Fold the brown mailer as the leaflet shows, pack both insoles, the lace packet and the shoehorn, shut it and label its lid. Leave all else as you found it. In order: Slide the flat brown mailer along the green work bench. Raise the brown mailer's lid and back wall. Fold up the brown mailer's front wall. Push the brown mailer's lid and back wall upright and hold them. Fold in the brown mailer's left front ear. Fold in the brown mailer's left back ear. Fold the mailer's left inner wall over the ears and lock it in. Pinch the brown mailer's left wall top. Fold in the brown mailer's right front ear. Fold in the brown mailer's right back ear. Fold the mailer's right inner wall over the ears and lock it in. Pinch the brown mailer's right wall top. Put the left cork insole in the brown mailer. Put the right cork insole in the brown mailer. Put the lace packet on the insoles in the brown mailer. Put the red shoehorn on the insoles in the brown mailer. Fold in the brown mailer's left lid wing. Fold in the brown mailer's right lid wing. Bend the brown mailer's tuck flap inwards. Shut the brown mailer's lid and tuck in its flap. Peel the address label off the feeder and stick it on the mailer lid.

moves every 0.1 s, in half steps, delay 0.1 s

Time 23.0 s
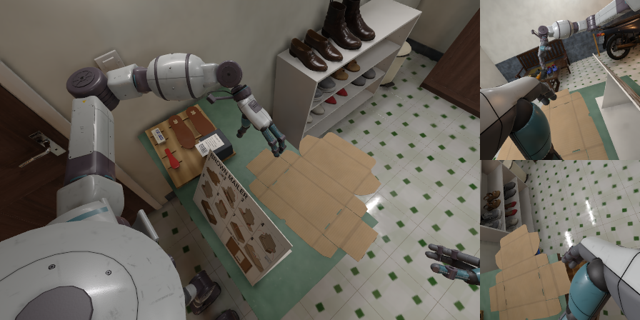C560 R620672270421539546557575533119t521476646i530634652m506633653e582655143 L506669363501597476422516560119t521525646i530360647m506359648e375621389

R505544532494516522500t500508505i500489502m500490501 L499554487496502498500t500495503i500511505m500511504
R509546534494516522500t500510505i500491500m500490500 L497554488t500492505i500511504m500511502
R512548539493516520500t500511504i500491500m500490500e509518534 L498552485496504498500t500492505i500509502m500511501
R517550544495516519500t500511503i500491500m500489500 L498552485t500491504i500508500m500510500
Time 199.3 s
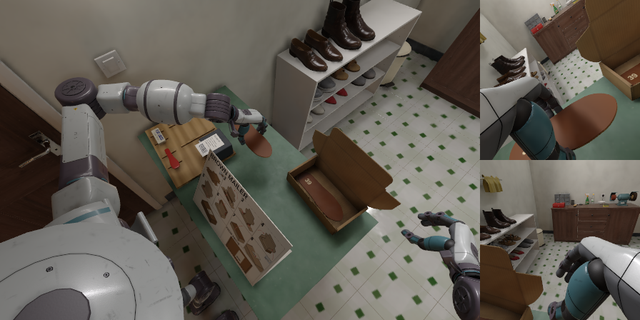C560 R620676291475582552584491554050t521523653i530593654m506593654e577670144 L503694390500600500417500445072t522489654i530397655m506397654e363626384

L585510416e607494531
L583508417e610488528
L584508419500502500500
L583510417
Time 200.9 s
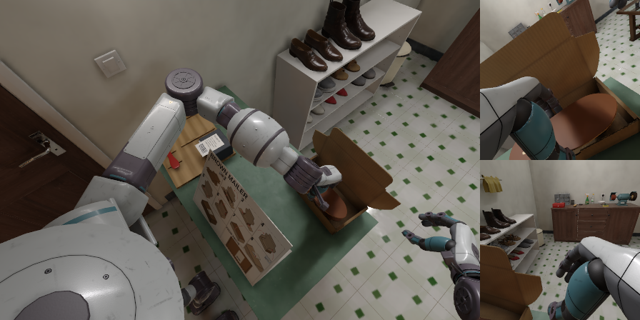C560 R620676291475582552584491554050t521523653i530593654m506593654e577670144 L563700331500600500416500446072t522489654i530397655m506397654e448626387

hold
hold
hold
L503500501
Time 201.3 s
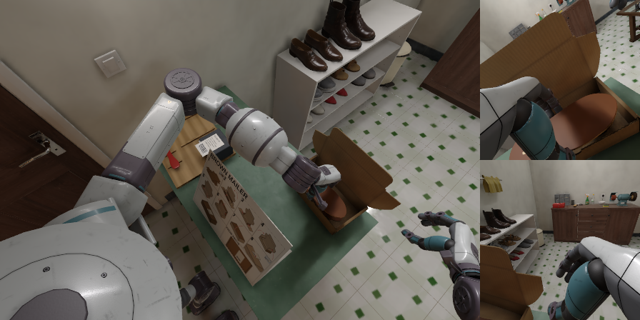C560 R620676291475582552584491554050t521523653i530593654m506593654e577670144 L562700331500600499416500446072t522489654i530397655m506397654e448626388

hold
hold
hold
hold
L515520510
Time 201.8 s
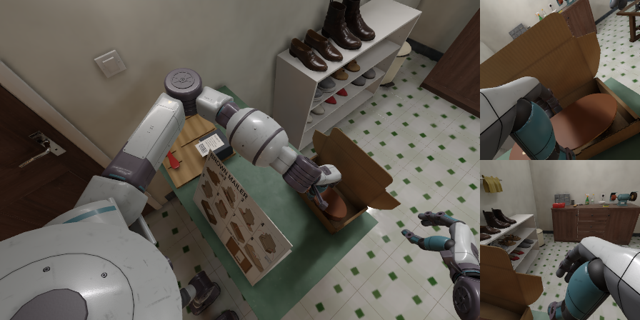C560 R620676291475582552584491554050t521523653i530593654m506593654e577670144 L563700332500600499416500446072t522489654i530397655m506397654e448626388

L530542519500502500500
L535558523
L531558521500502500500e519524493
L524556513
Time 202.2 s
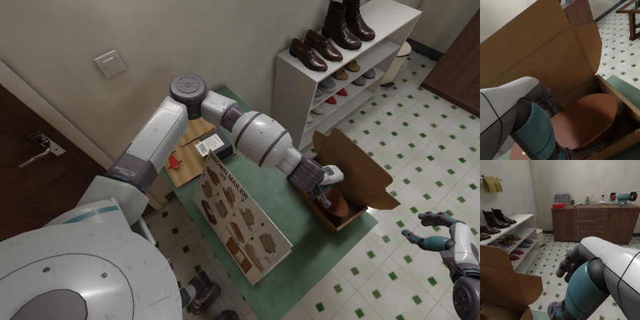C560 R620676291475582552584491554050t521523653i530593654m506593654e577670144 L568708335500600499415499447072t522489653i530397655m506397654e451630387

L517552509
L510548506
L506544506
L504540502
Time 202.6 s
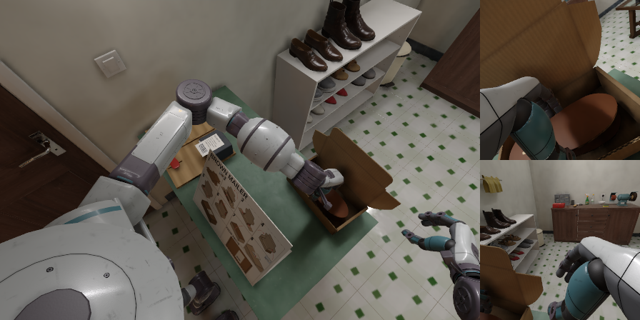C560 R620676291475582552584491554050t521523653i530593654m506593654e577670144 L571719337500600499415499447072t522489653i530397655m506397654e453635386

L503534501e505512497
L502524499e505506497
L500512500t499489500i500508500m500504500e502502499
Lt500496500i500503500m500501500e499508498
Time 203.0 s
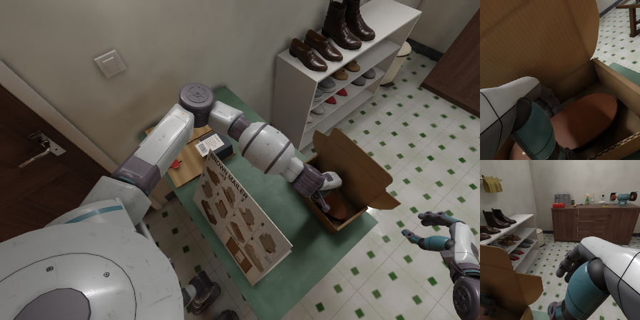C560 R620676291475582552584491554050t521523653i530593654m506593654e577670144 L572725337500600499415500447072t522489654i530397655m506397654e454639385

L498502501t500501500i500499500m500499500
hold
Li500499500m500499500
Lt500501500i500499500m500499500
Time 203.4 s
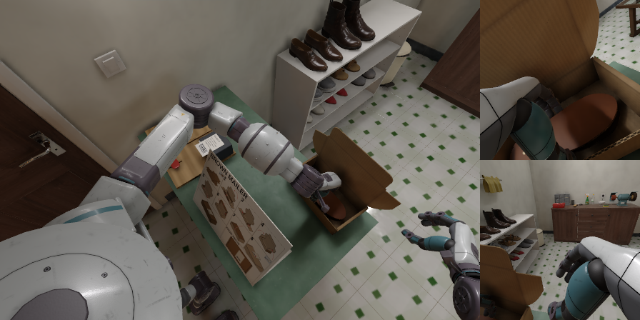C560 R620676291475582552584491554050t521523653i530593654m506593654e577670144 L571725337500600499415500447075t522491653i530395655m506396655e454640385

Lt500503500i500497500m500497500
Lt500504500i500496500m500496500
Lt500502500i500497500m500496500
Li500499500
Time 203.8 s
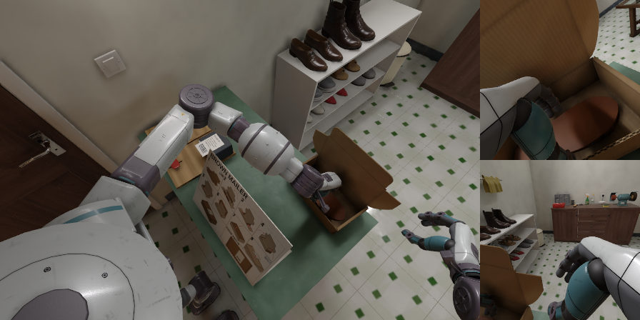C560 R620676291475582552584491554050t521523653i530593654m506593654e577670144 L571725337500600499415500447081t522494654i530391655m506393655e454640385

Lt501500500m500497500
Lm500498499
Lm500498499
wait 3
Lm500498500
hold
hold
L500472500t499501500m500500501
L498444501t500495500i500503500m500502500e496466505
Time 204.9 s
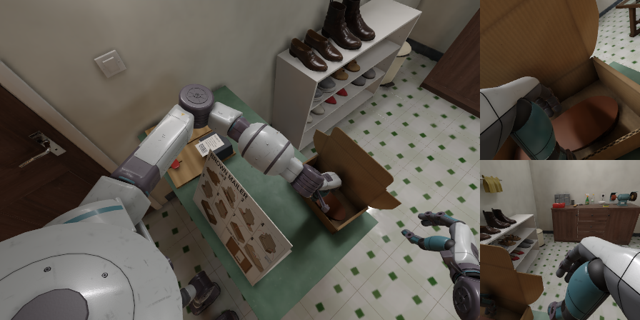C560 R620676291475582552584491554050t521523653i530593654m506593654e577670144 L571725337500600499415500447081t522492654i530391655m506392654e454640385

L497422499t500490500i500507500m500504500e492454507
L490424494t500486499i499509500m500505499e490458506
L475422485t500487499i500509500m500506500e482458509
L468434482t499503500i500501500m500501501e482460509
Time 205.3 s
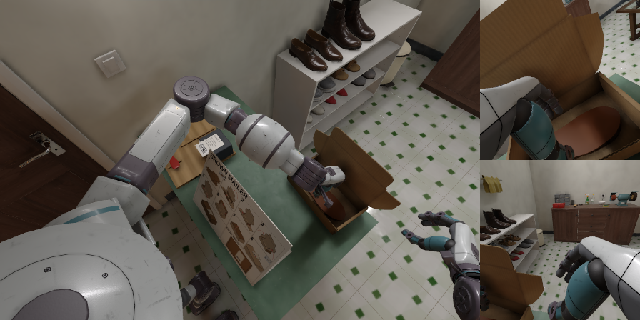C560 R620676291475582552584491554050t521523653i530593654m506593654e577670144 L570710337501600500415500447063t522481653i530399655m506396654e452632386

L478464487t499505501i500499500m500502501e489480504
Lt500506500
hold
hold
